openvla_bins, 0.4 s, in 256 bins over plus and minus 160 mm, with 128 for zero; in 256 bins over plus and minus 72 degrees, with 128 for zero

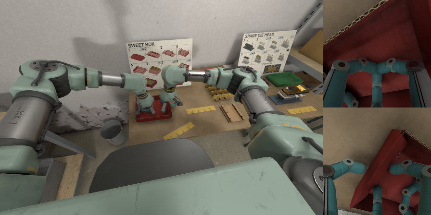R 31 -6 672, -6 60 80, -99 8 -13, 47, tips 0 -31 133, 27 17 133, -27 16 132. L -73 21 676, 15 56 81, -98 21 3, 0, tips 0 7 129, 6 -4 130, -6 -4 130. Base. Head -10 53. Camera 1394, 0 -60 -80

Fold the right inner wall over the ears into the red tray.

132 131 132 128 129 127 86 128 128 128 129 128 128 128 128 128 128 128 128 128 128 128 23 128 117 120 114 135 114 141 135 113 128 128 128 128 128
